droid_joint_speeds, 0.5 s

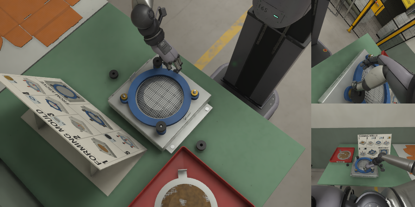R joints 111 76 50 119 -60 -50 -66, 365 -168 95, -1 -1 -100, 1 100 -1, 45, tips 12 11 104, 20 68 105, 6 69 105, -8 34 55. Torso joints 806. Base. Camera 768 176 991, -27 -29 -92, -68 74 -3

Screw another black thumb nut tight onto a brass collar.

[-0.07, -0.13, 0.05, -0.28, 0.19, -0.07, -0.20, 0.28, 0.001, -0.001, 0.001, 0.000, 0.000, 0.000, 0.000, 0.000, 0.000, 0.000, 0.000, 0.000, 0.000, -0.001, 0.000, -0.001]
